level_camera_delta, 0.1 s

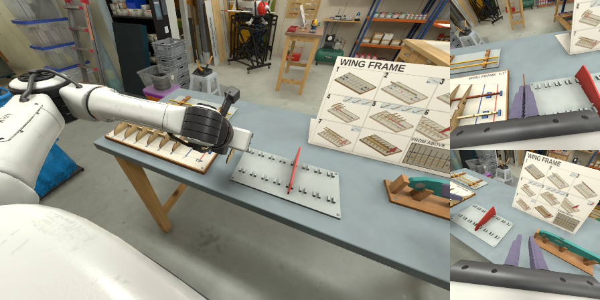R 408 250 163, 2 67 74, 100 0 -2, 20. L 40 345 412, 31 68 66, 91 0 -42, 3. Base. Head 28 43. Camera 402, 0 68 73, 100 0 0

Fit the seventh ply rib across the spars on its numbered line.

R500500500500500500500 L454499523500499500497 B500500500 E500500
